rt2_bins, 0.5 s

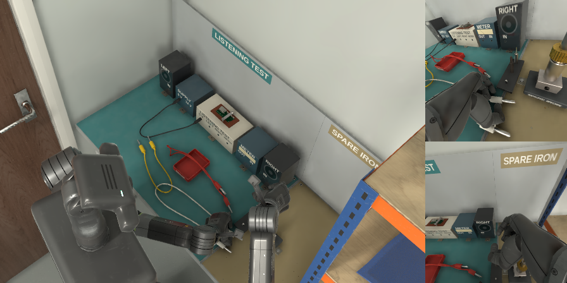R 513 36 1000, 6 64 -77, 100 -9 0, 10, tips 18 29 107, 18 65 108, 6 43 74, -10 40 66, -22 39 60. L 411 36 798, 34 -23 -91, -56 -83 0, 15, tips 17 -26 106, 17 -67 107, 6 -43 74, -10 -40 66, -21 -39 60. Base. Camera -63 -465 2311, 34 46 -82, 85 -53 5

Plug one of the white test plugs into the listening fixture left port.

0 128 128 128 128 128 128 227 128 128 128 128 128 128 128 128 128 128 128 128 128 128 128 128 128 128 128 128 128 235 128 125 128 129 133 128 128 128 128 128 128 128 128 128 128 128 128 128
